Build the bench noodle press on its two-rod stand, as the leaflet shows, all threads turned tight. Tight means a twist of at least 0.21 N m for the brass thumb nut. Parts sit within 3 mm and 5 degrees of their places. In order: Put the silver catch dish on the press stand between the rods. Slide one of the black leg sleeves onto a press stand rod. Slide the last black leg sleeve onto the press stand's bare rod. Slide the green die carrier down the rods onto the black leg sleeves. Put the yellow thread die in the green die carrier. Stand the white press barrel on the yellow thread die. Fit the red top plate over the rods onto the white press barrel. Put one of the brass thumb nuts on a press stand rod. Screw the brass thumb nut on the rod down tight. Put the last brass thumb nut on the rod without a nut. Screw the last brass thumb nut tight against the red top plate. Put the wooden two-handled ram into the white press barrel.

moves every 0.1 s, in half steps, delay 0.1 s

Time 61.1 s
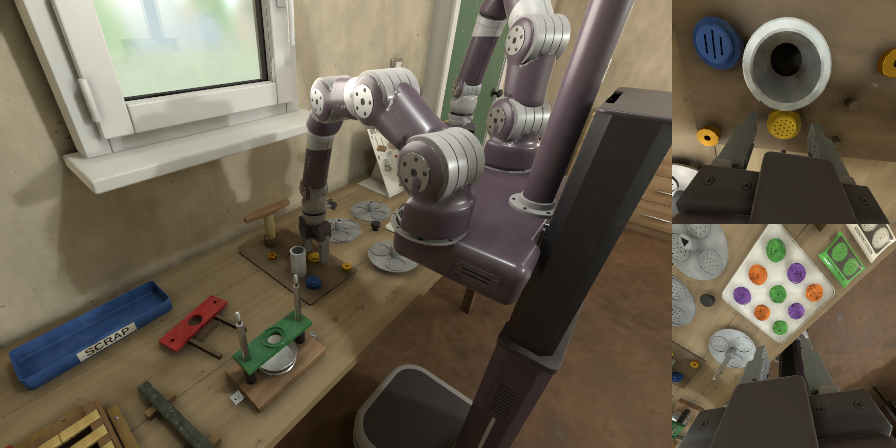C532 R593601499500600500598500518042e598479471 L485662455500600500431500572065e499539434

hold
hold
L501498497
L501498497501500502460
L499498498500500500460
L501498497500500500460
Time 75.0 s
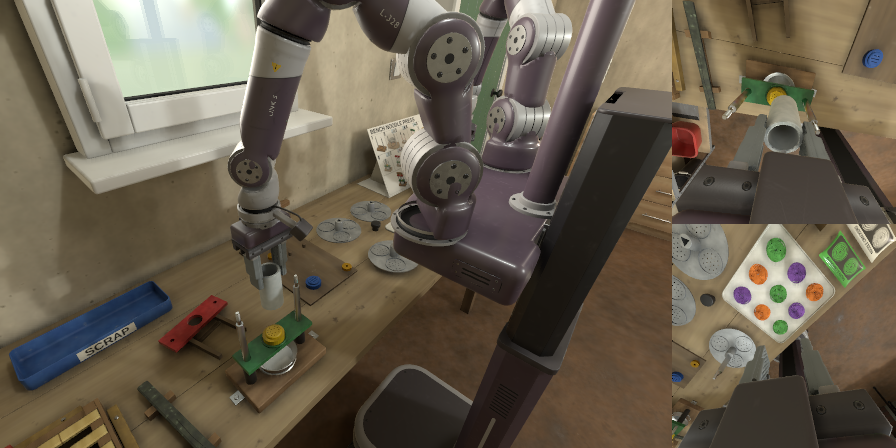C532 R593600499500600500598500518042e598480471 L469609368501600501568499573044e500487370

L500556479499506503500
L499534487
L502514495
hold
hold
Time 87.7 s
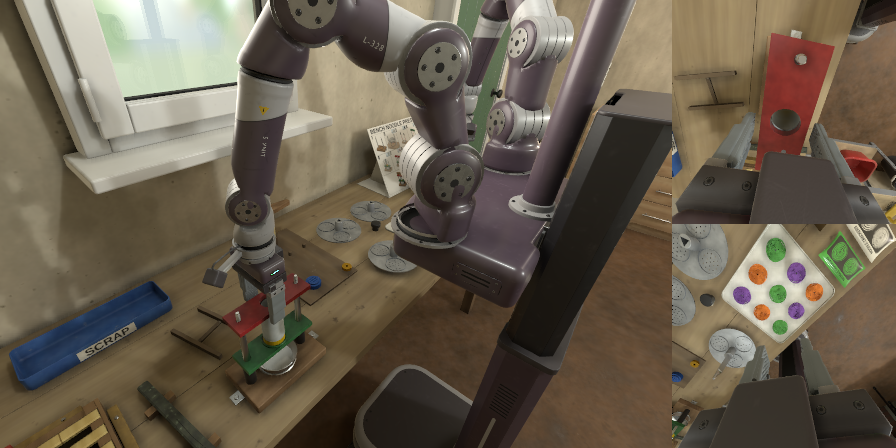C532 R593600499500600500598500518042e598480469 L466619362500600501574501433072e492496365

hold
hold
L502478499498500501478
L500458504497498499500
L497446531498490501500
L494448563499480503500
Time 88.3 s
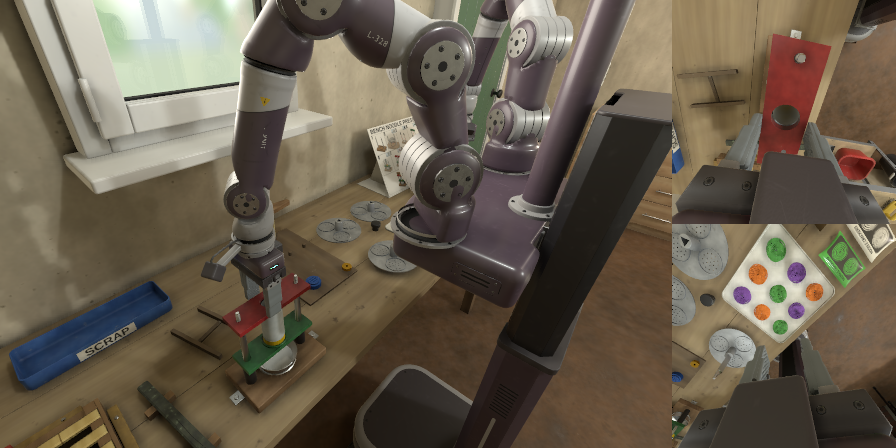C532 R593600498500600500598500518042e598480469 L466613363500600500575500434050e496491367

L490462588500472504500
L487482604503466505500
L485508607506460506500
L484532606507458505500
L486548602509458504500
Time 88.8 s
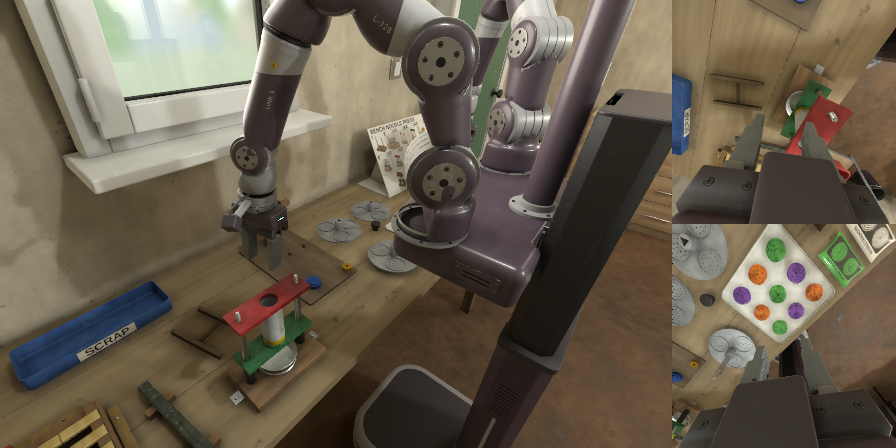C532 R593600499500600500598500518042e598480469 L463609388495600500591505459050e497491382

L487554599510456506500
L486556597510454506500
L488554596511454503500
L489556598513452502500
L489556598514450501500
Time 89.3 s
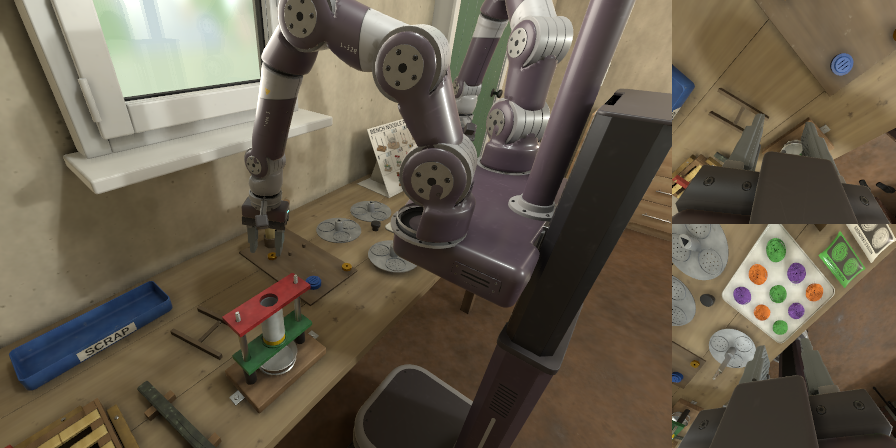C532 R593600499500600500598500518042e598480469 L459622411491599503599510495050e491501396

L489556598514450501500
L489556598514448501500
L489556598516446500500
L490554595516446500500
L490552593517446497500
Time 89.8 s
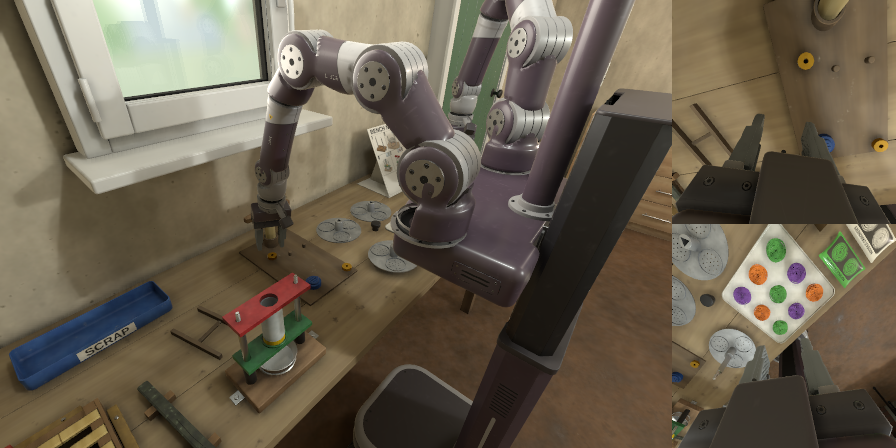C532 R593601499500600500598500518042e598480469 L455638440487599510588507547050e488522415

L490550584516452496500
L491546558511468499500
L494540531507484501500
L497524511
hold
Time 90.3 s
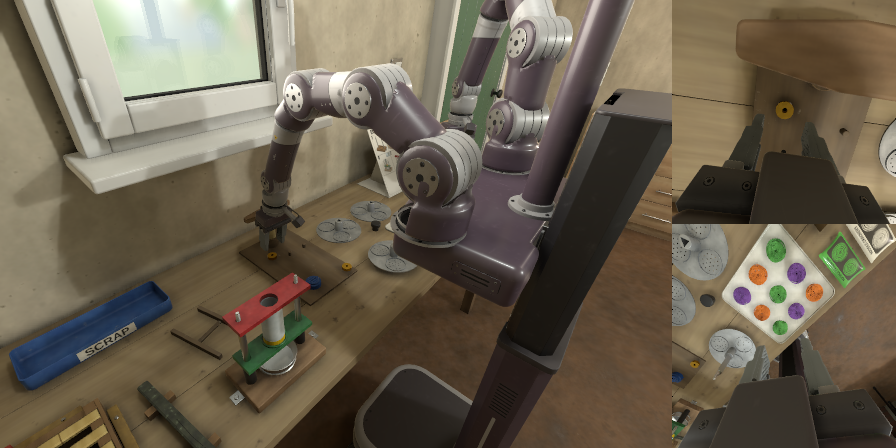C532 R593601499500600500598500518042e598480469 L453650455485598513570501572050e488534422

hold
L502498499500500500500
hold
hold
hold
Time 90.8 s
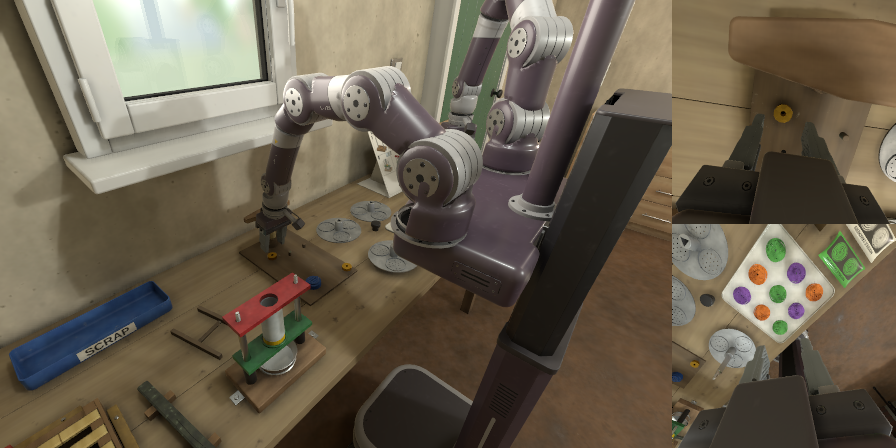C532 R593601499500600500598500518042e598480469 L452651456485598514569500572050e487535423

L501498497
L500498496
hold
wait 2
L498514501
L497530502502498499500
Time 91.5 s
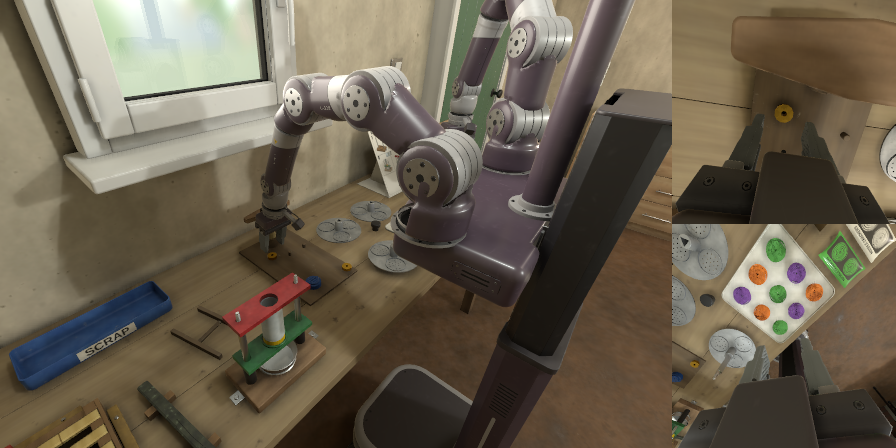C532 R593601499500600500598500518042e598480469 L452651456485598514569500572050e487536423

L495540503
L494542506
L496536505
L497526502
L498512501
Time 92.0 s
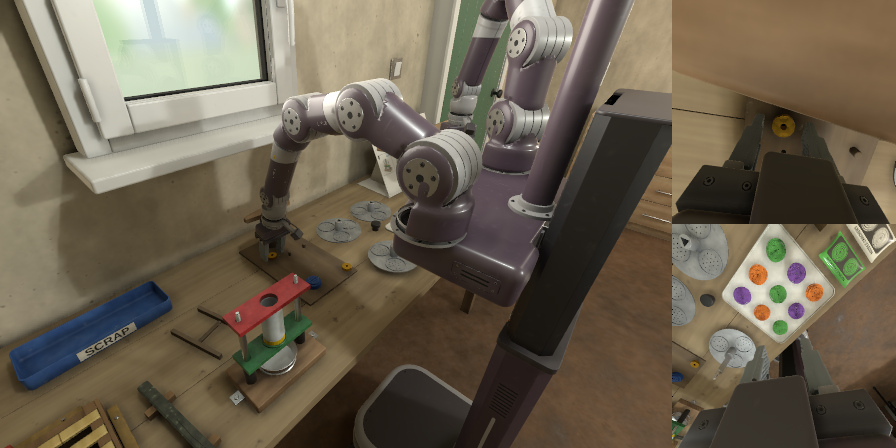C532 R593601499500600500598500518042e598480469 L451662457486598514569500573050e486547424

hold
hold
hold
L501500497501500502460
L501500497501500502460
L502498499500500500460
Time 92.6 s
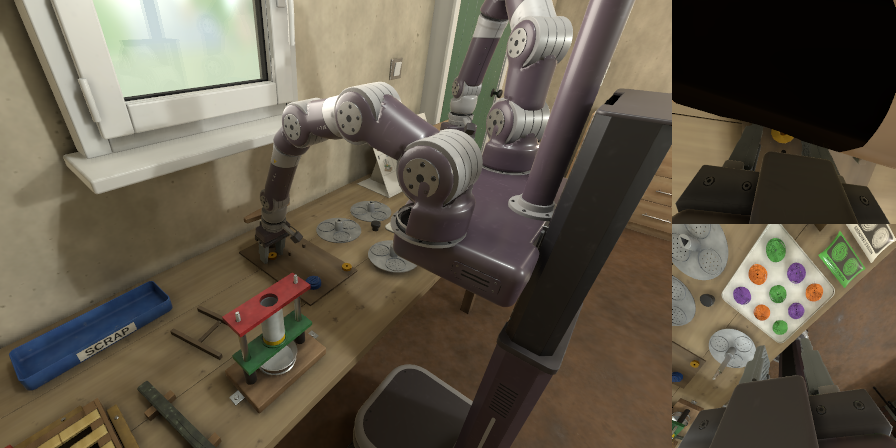C532 R593601499500600500598500518042e598480469 L450663457485598515569500573032e486547424

L502496499500500500490
L501488497500500500490
L500470496500500500490
L497454479497496499500
L493446451497490499500
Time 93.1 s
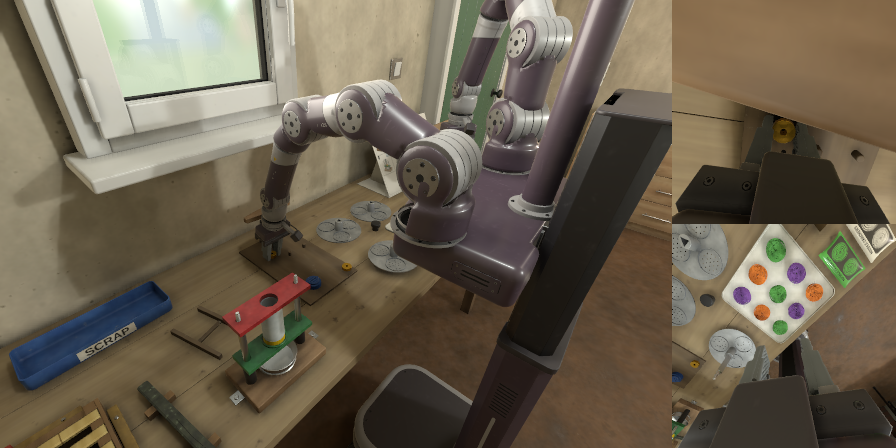C532 R593601499500600500598500518042e598480469 L450660457485598515569500573028e486545423

L491444427500486500500
L490442414500482500500
L490442409499480498500
L488442406499480498500
L487444408498480501500
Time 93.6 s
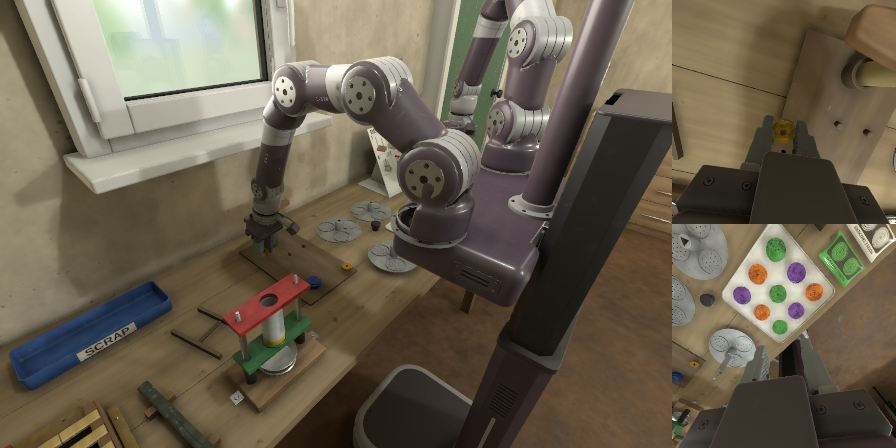C532 R593601499500600500598500518042e598480469 L448646439483598512559500581028e484527413

L489444407498478501500
L489444407499476498500
L488444406499476498500
L488444406499476498500
L490442405498476501500
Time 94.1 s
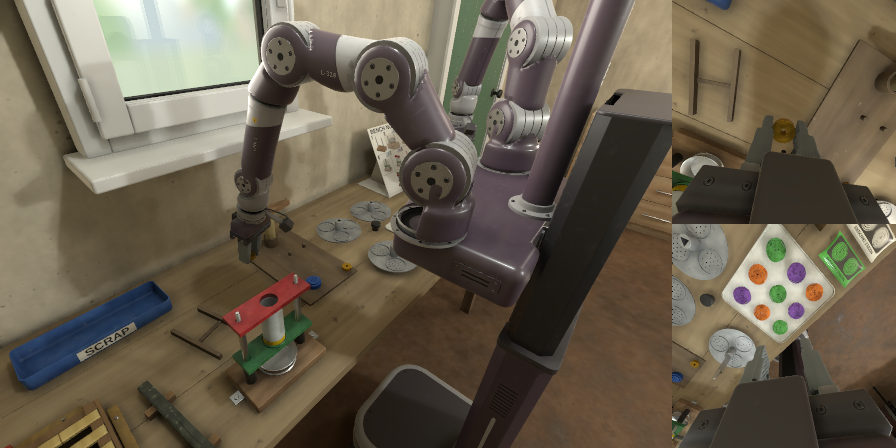C532 R593601499500600500598500518042e598480469 L445631415481598509541500591028e484511397

L489442407498476501500
L488442406499474498500
L488444406499474498500
L491444406498474501500
L490444409498474501500
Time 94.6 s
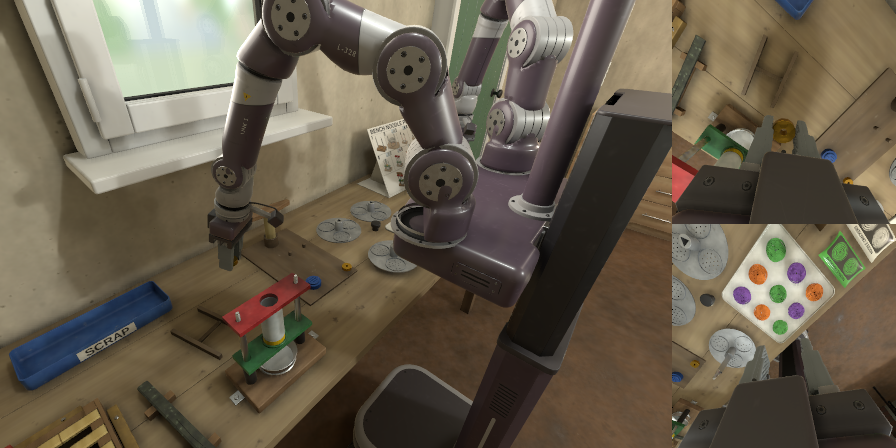C532 R593600499500600500598500518042e598480469 L441614389480598504517500598028e490497379

L491446415499476498500
L494454428499480498500
L494466446500484500500
L496480465500490500500
L498490485
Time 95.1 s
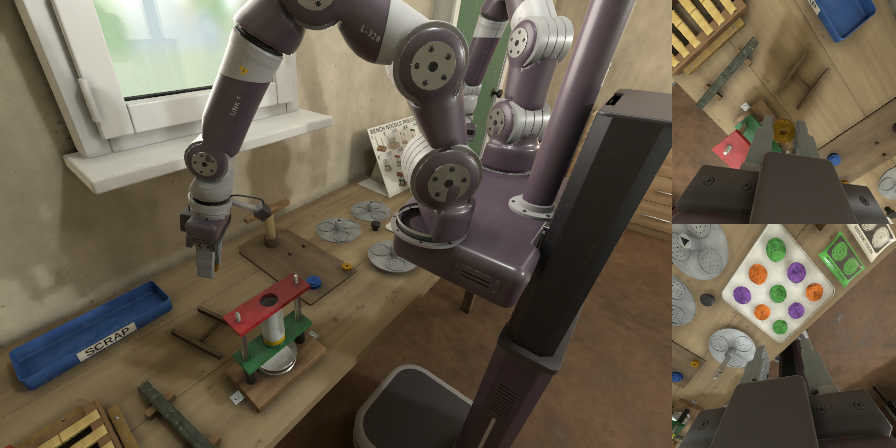C532 R593600499500600500598500518042e598480469 L440603371480598501500499600028e494492371

hold
hold
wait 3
L503500501
hold
L503498501
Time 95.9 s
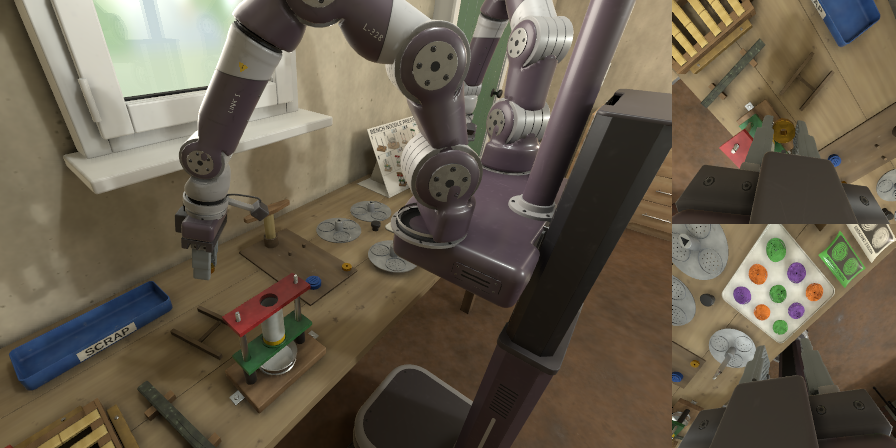C532 R593600499500600500598500518042e598480469 L439602369480598500498500600028e494491370

hold
hold
B499500500
B491500500
B476500500
B461500500
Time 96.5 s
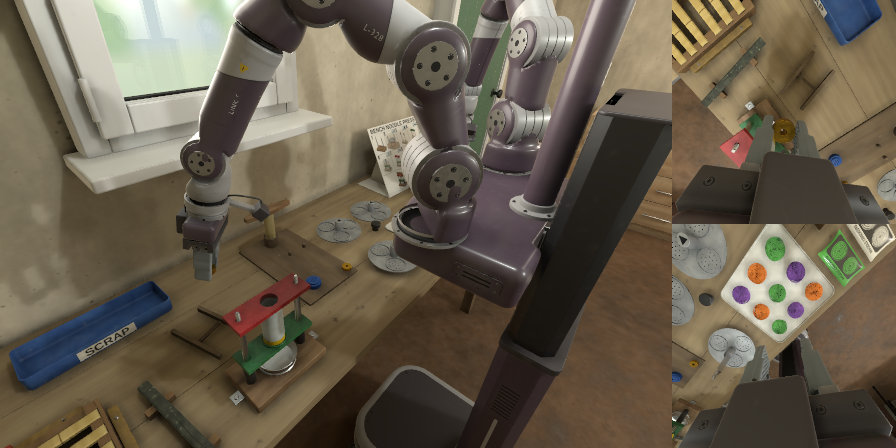C532 R595601497501600499598499518042e602480466 L441603368480598500498500600028e498491367

B452500500
B452501500
B460501500
B475500500
hold
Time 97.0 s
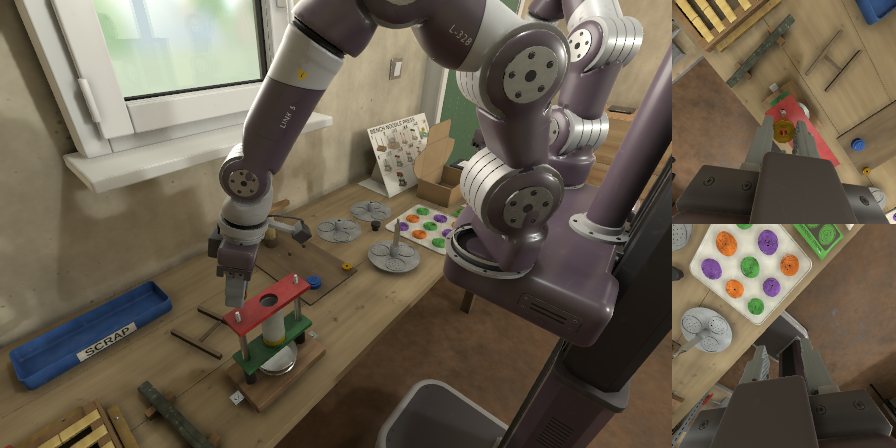C532 R613600480500600501598500518042e616480453 L459602351479598501498499600028e512491354

hold
hold
hold
hold
hold
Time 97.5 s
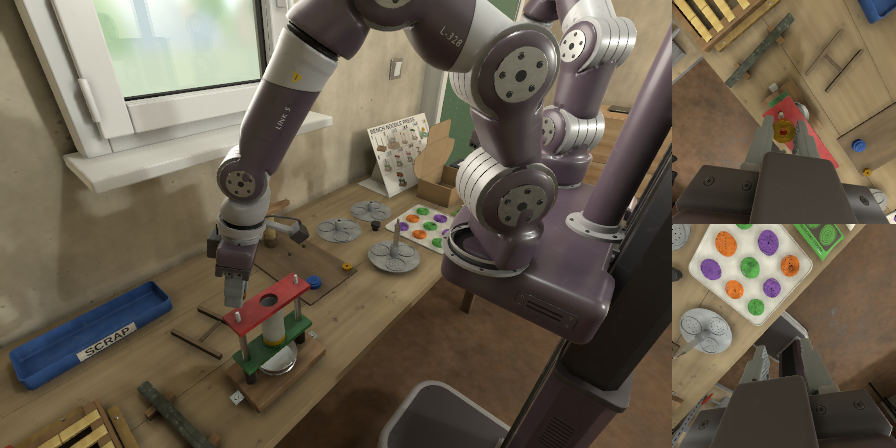C532 R611601482500600500598500518042e617480452 L458603353480598500498500600028e513491353

hold
hold
hold
hold
L493498499
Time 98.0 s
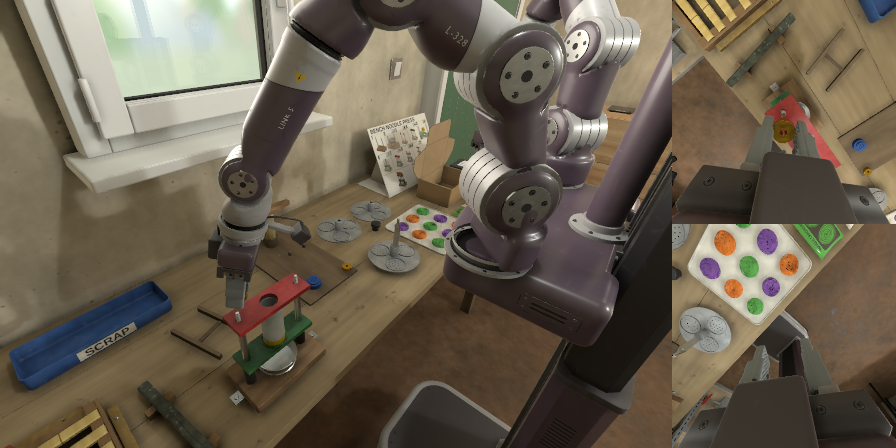C532 R612601481500600500598500518042e617480452 L458603352480598500498500600028e513491353

L487500501500502500500
L489500501
hold
hold
hold
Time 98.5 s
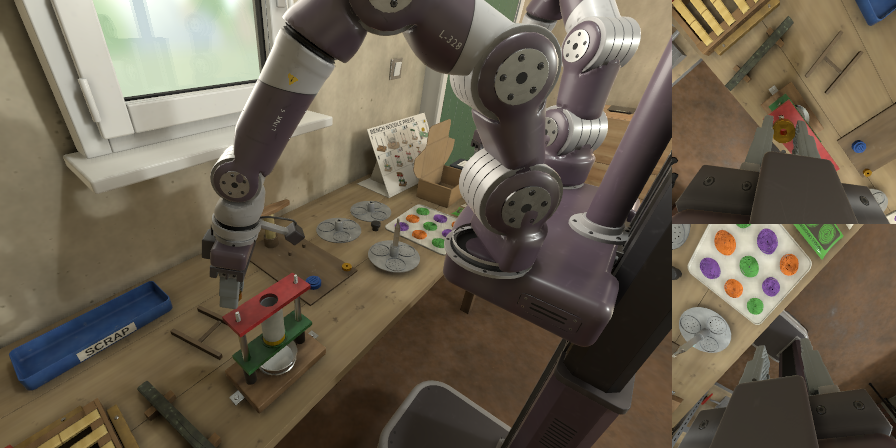C532 R612600481500600500598500518042e617480452 L456603352480598500499500600028e512492353

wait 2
L503516498
L503530498
L503532498501498502500
L502524499
L503520498
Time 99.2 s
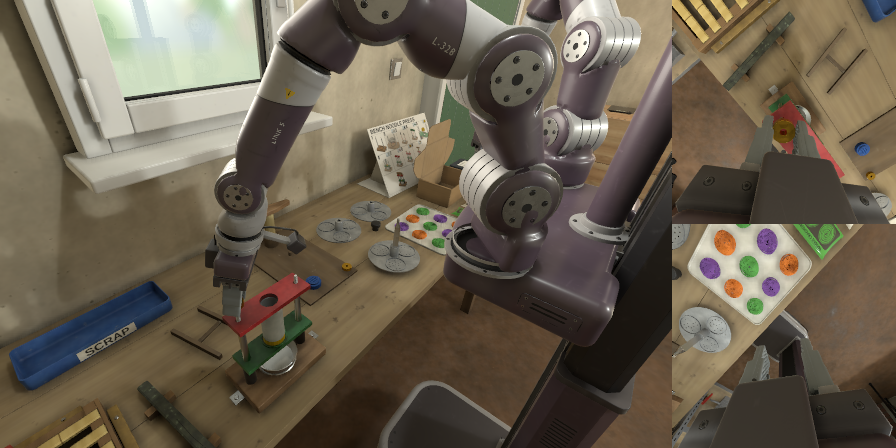C532 R612600481500600500598500518042e617480452 L456608352480598500499499600028e509495353

L502520499
L502520499
L500518500
hold
hold
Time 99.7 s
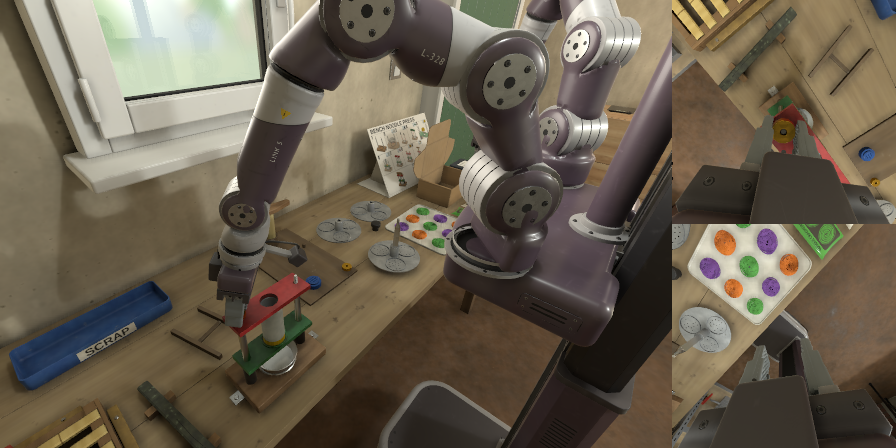C532 R612600481500600500598500518042e617480452 L456614352479598500498499600028e506499353

hold
L502504499500500500514
hold
hold
hold
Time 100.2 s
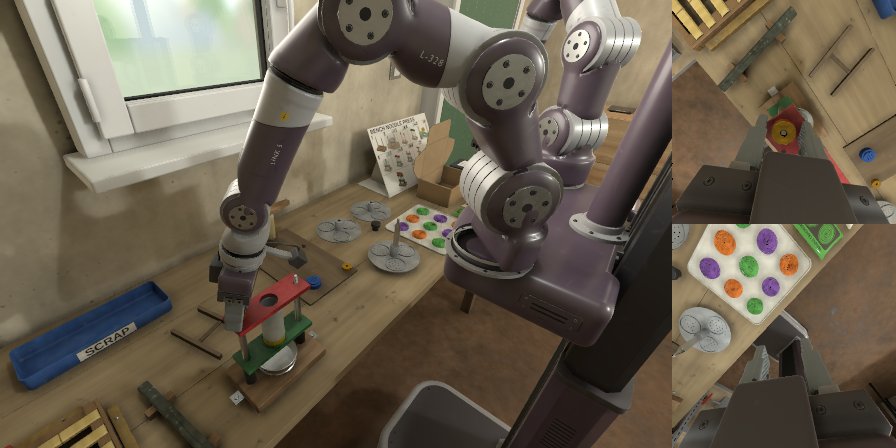C532 R612601481500600500598500518042e617480452 L456614352479598500498499600042e506499353

L503496501499500498500
L504496500500500488500
L506496499501500477500
L504496500500500472500
L503498501500500475500
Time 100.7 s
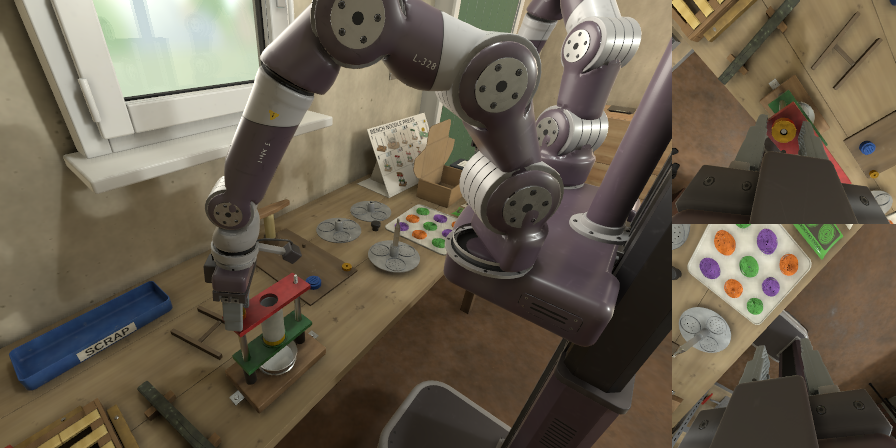C532 R612600481500600500598500518042e617480452 L457614352493600500498499600042e503501353

L503498501500500484500
hold
hold
hold
L502498499500454500497
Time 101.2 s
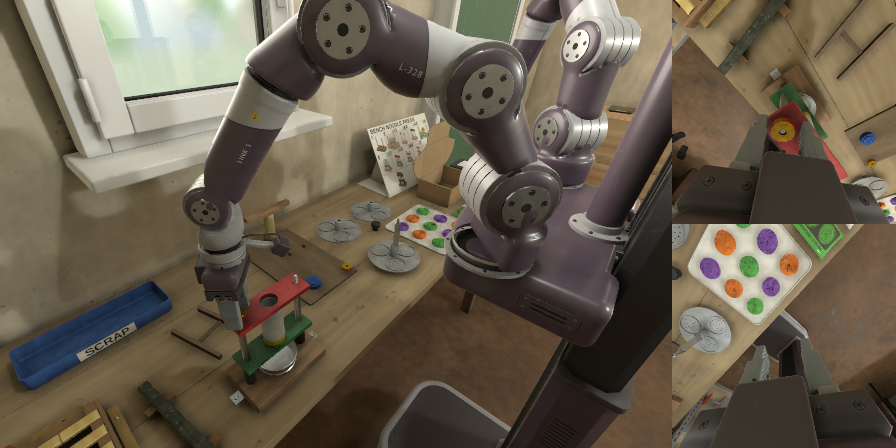C532 R612600481500600500598500518042e617480452 L457614352500600500498500600042e501502353

L502498499500406500500
L502500499500390500500
L502498499500388500500
L502498499500386500500
L502498499500388500500
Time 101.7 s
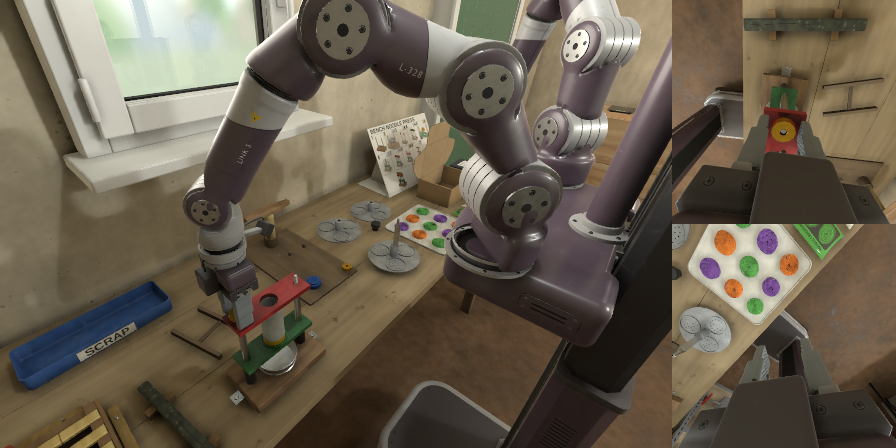C532 R612600481500600500598500518042e617480452 L457614352500600500423500563039e501502353

L502498499500388500500
L502498499500386500500
L502498499500386500500
L503498501500388500500
L503498501500386500500
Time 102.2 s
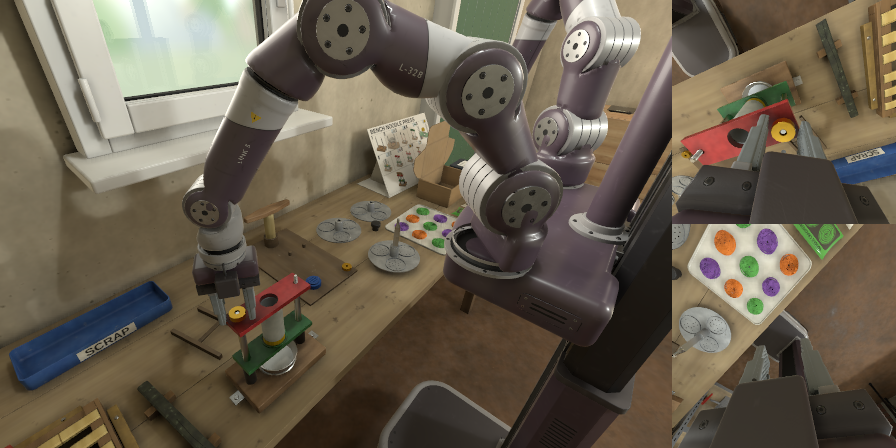C532 R612600481500600500598500518042e617480452 L457614352501600500411501454039e501502353

L502498499500386500500
L502498499500388500500
L502498499500394500500
L502498499500434500500
L502498499500476500500
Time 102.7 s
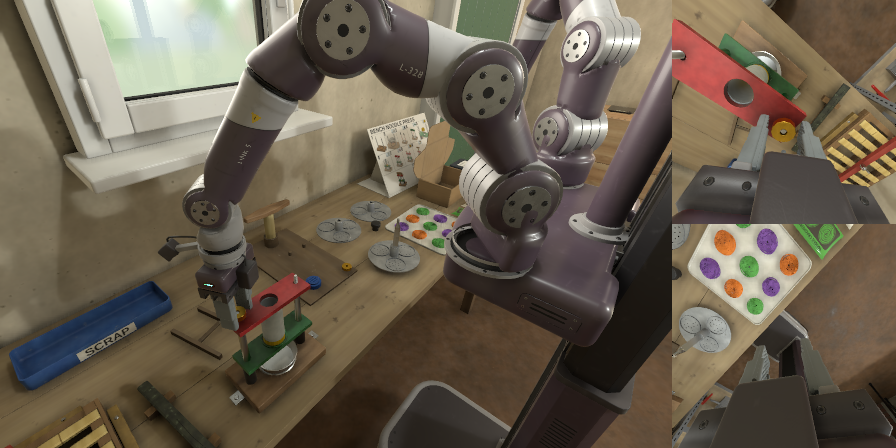C532 R612600481500600500598500518042e617480452 L457614352500600501482501402039e501502353

hold
hold
L503498501498500501461
hold
hold
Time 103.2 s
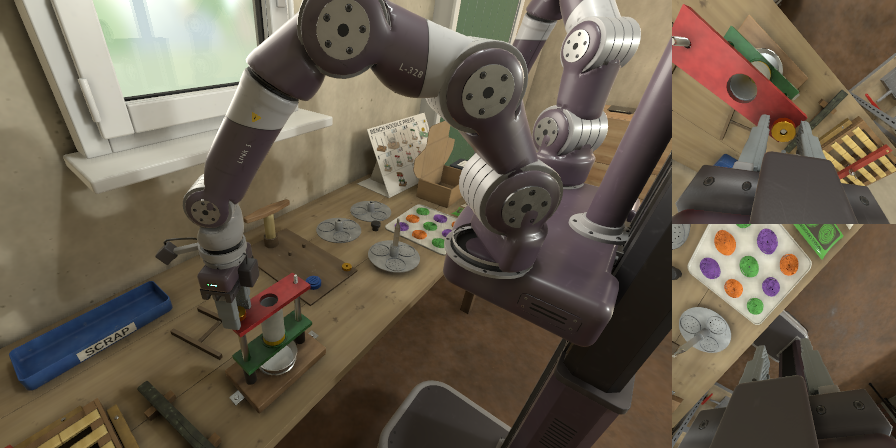C532 R612600481500600500598500518042e617480452 L457614352500600500484500401029e501502353

hold
L502498499500526500500
L502498499500574500500
L502498499501608502500
L502498499501618502500
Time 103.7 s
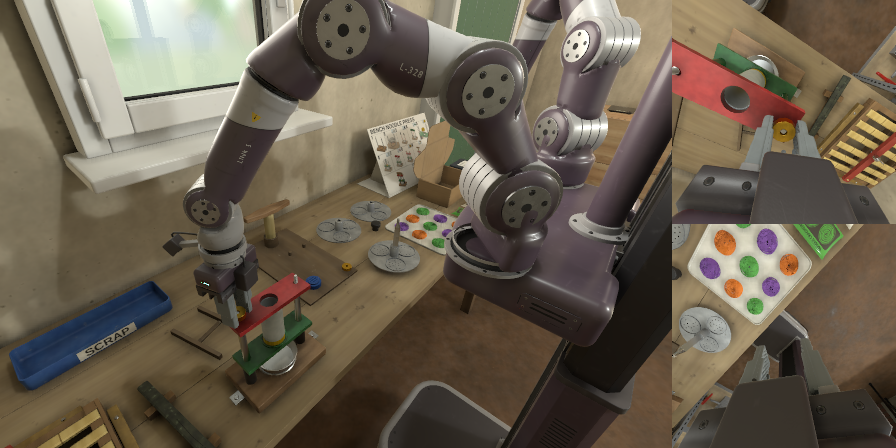C532 R612600481500600500598500518042e617480452 L457614352500600500451500413028e501502353

L502498499500618500500
L502498499500618500500
L502498499500618500500
L502500499498620501500
L502500499499618503500
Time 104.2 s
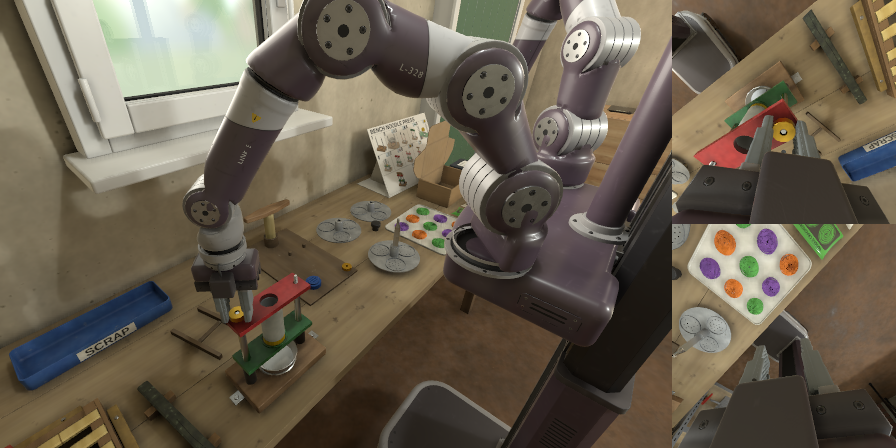C532 R612600481500600500598500518042e617480452 L457614352500600500400500505028e501503353

L502500499500618500500
L502500499500618500500
L502500499500620500500
L502500499500618500500
L502500499500618500500
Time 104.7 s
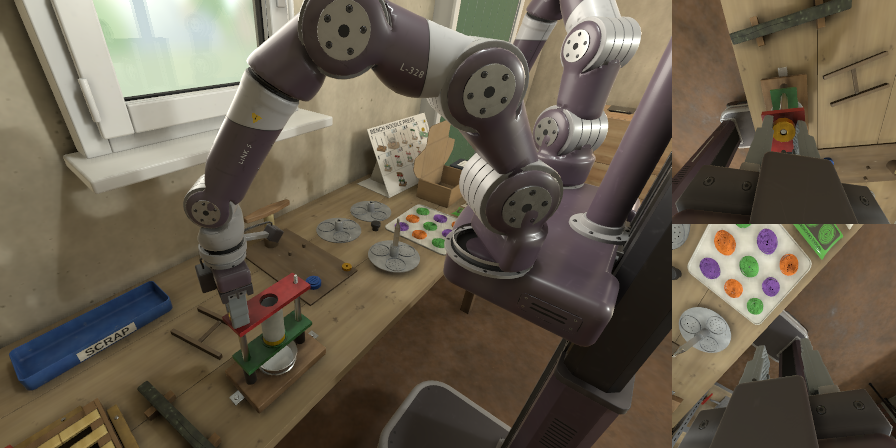C532 R612600481500600500598500518042e617480452 L457614352500600500460500592028e501503353

L502500499500620500500
L502500499500620500500
L502500499500620500500
L502500499501618502500
L502500499501618502500
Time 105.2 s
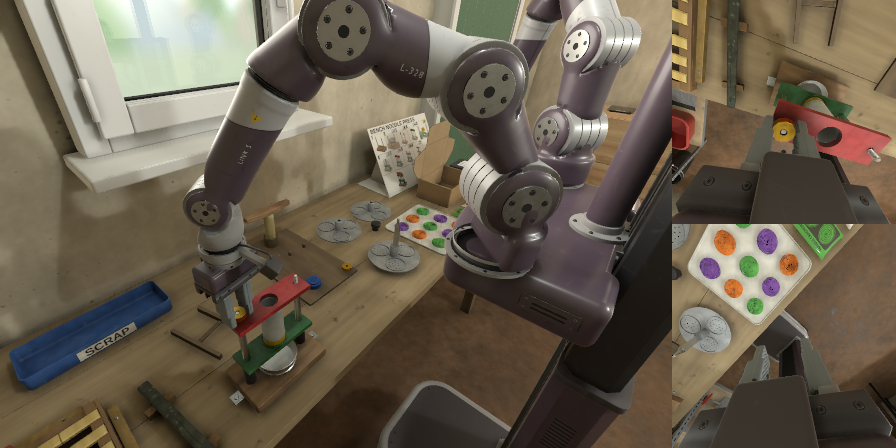C532 R612600481500600500598500518042e617480452 L457614352500600501572500569028e501503353

L502500499498620501500
L502500499498618501500
L503500501498618501500
L503500501501620502500
L503500501501618502500
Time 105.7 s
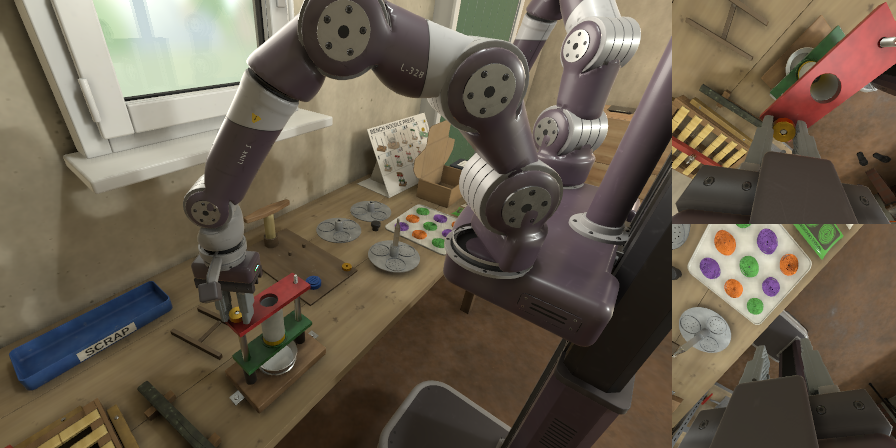C532 R612600481500600500598500518042e617480452 L457614352500600500594500467028e501503353

L502500499500620500500
L502500499500618500500
L502500499501592502500
L503500501501544502500
hold
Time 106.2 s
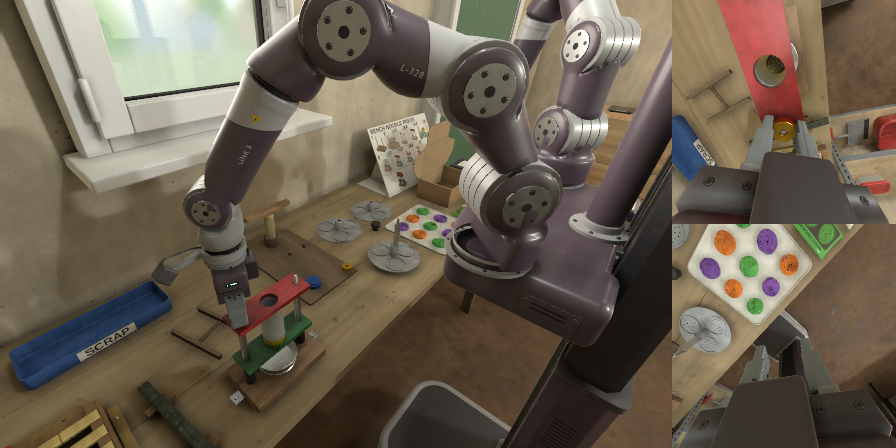C532 R612600481500600500598500518042e617480452 L457614352500600500536500407028e501503353

L503500501500502500500
hold
hold
L502500499500450500511
L502500499500400500500
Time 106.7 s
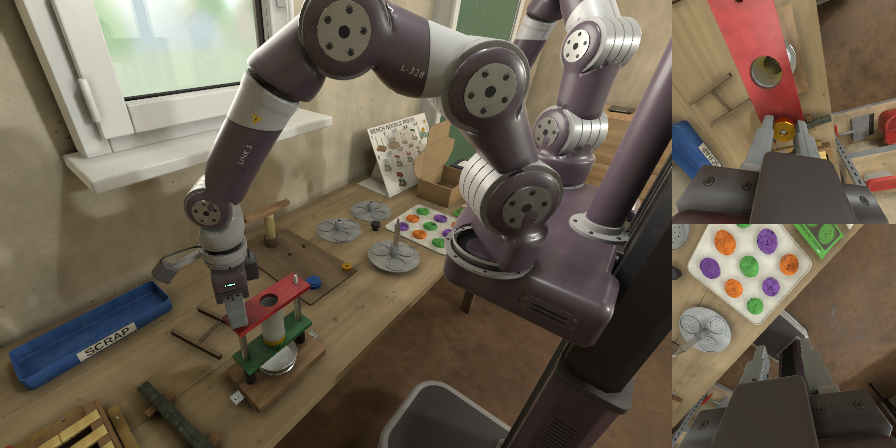C532 R612600481500600500598500518042e617480452 L457614352500600500539500408028e501503353

L502500499500380500500
L503498501500380500500
L503498501502382499500
L502498499502382499500
L502498499500382500500
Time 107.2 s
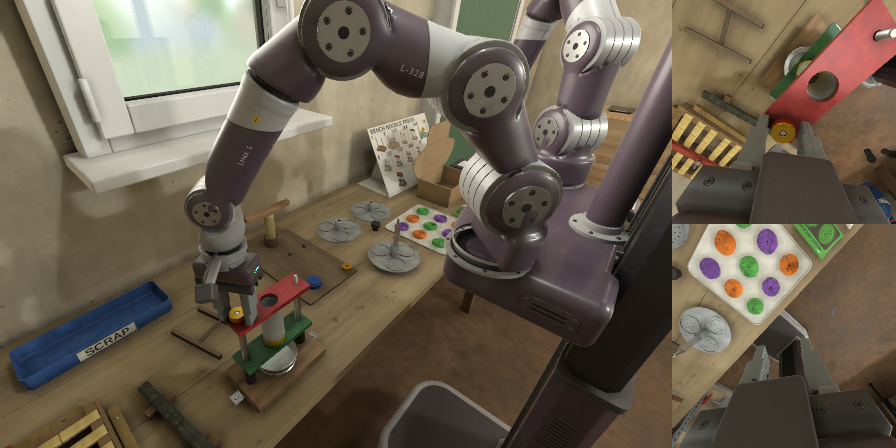C532 R612600481500600500598500518042e617480452 L457615352500600501600500493039e501503353

L500498500500382500500
L502498499500380500500
L502498499500382500500
L502498499500382500500
L503498501502382499500
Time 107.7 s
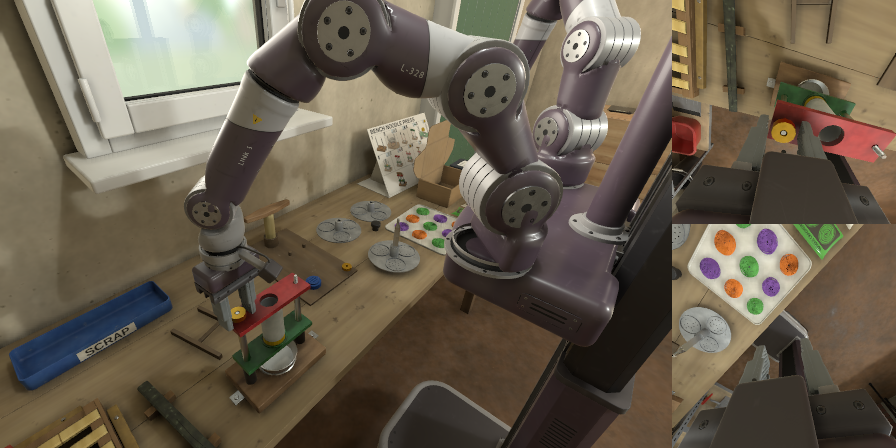C532 R612600481500600500598500518042e617480452 L457615352500600500552500586039e501503353

L503498501502382499500
L502498499500380500500
L502498499500382500500
L502498499500382500500
L502498499500380500500
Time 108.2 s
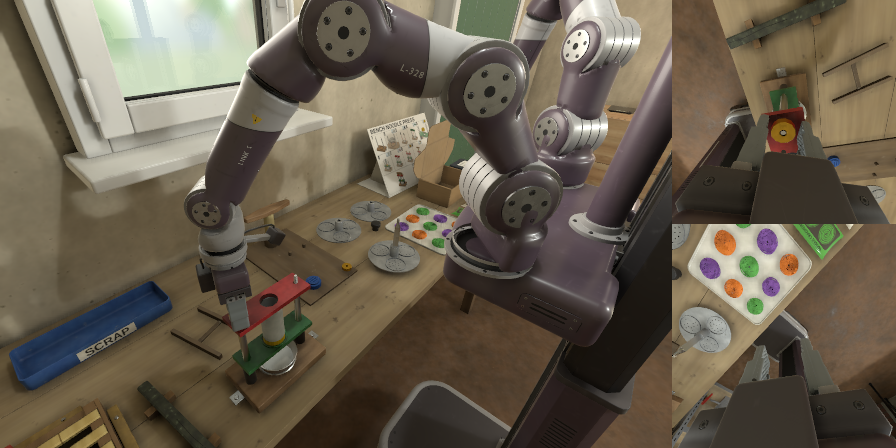C532 R612600481500600500598500518042e617480452 L457615352500600500447500585039e501503353

L502498499500382500500
L503498501502382499500
L503498501501380502500
L502498499500382500500
L502498499500382500500
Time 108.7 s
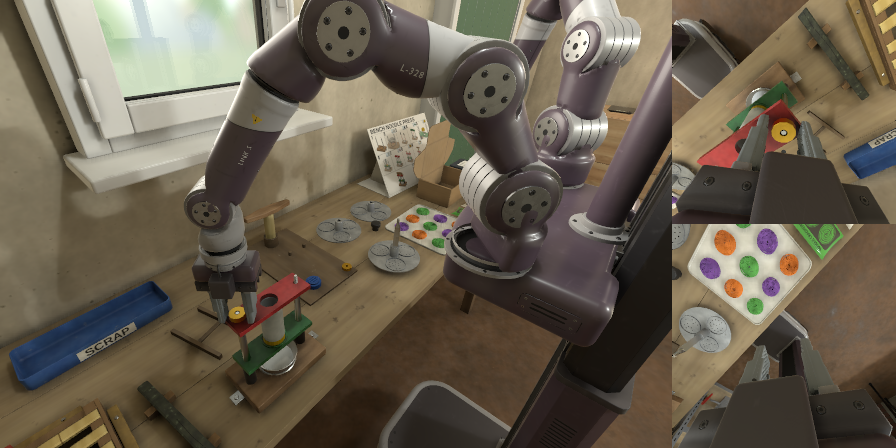C532 R612600481500600500598500518042e617480452 L457615352500600500401500490039e501503353

L502498499500380500500
L502498499500382500500
L502498499500382500500
L502498499500390500500
L503498501500430500500
